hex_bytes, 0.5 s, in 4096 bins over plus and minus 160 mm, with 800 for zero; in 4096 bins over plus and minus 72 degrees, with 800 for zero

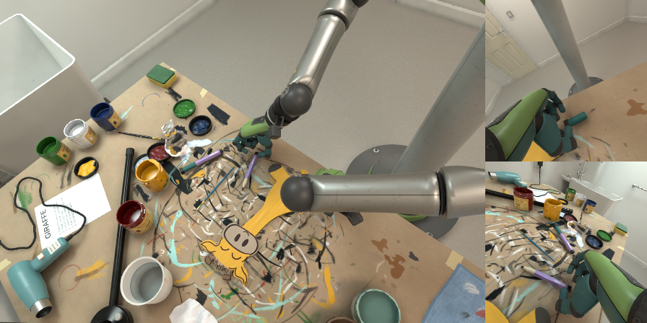R -79 712 432, -10 95 -28, -93 0 36, 17, tips 17 24 106, 17 69 108, 6 44 74, -10 40 66, -22 39 60. L 133 713 279, 14 98 -11, -61 0 -79, 16, tips 17 -25 106, 17 -69 108, 6 -43 74, -10 -40 66, -21 -39 60. Camera 1492, -13 86 50, 99 15 0

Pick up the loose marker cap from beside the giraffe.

7757F39618028007FBD188008008008008008008008008008008008008008008007D67F49738017FF7F9D49800800800800800800800800800800800800800800800
